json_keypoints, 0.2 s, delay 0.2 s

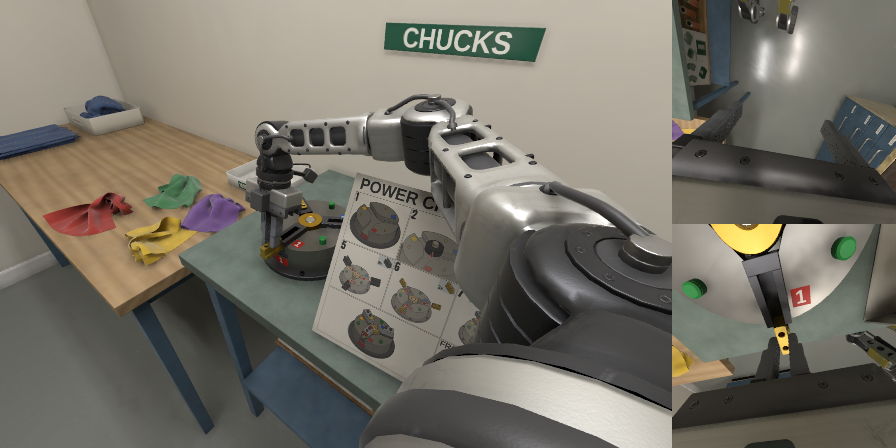R 509 -389 957, 0 24 -97, -100 -1 0, 14. L 357 188 1307, 0 0 -100, 0 100 0, 110. Base. Head -53 36. Camera 93 -70 1359, 49 -65 -58, -79 -61 0
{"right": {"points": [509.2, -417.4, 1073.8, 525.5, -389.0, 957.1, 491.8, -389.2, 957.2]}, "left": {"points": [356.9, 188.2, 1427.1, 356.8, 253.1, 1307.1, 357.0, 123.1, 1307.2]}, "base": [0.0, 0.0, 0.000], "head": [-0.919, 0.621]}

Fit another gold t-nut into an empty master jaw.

{"right": {"points": [508.9, -444.0, 1074.6, 518.8, -415.6, 958.0, 498.3, -415.7, 958.0]}, "left": {"points": [357.0, 188.4, 1427.1, 356.9, 253.3, 1307.0, 357.2, 123.3, 1307.1]}, "base": [-0.1, 0.0, 0.000], "head": [-0.918, 0.620]}
